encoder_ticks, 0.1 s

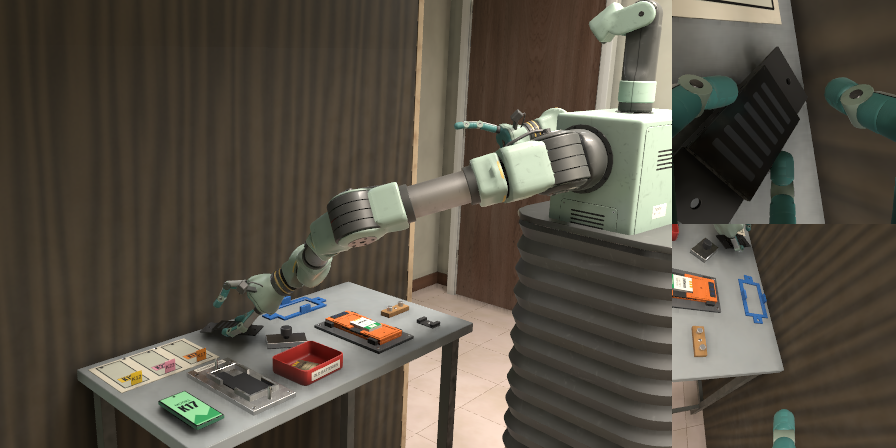R joints 47 40 -25 131 -124 75 -115, 469 -61 391, 41 85 -32, 91 -39 13, 142, tips 0 -82 147, 71 41 147, -71 41 147. L joints 66 53 -102 72 30 -56 -59, 641 545 51, 65 48 -59, 47 36 80, 63, tips 0 37 147, 35 -21 147, -34 -21 147. Torso joints 490. Camera -660 1285 648, 75 -61 -25, -63 -78 1
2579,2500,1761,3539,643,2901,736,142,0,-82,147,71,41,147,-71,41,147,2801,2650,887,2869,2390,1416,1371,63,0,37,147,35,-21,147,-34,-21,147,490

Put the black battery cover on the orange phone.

2579,2500,1761,3539,643,2901,736,142,0,-82,147,71,41,147,-71,41,147,2803,2651,888,2871,2392,1414,1370,48,0,37,147,30,-20,146,-30,-20,146,490
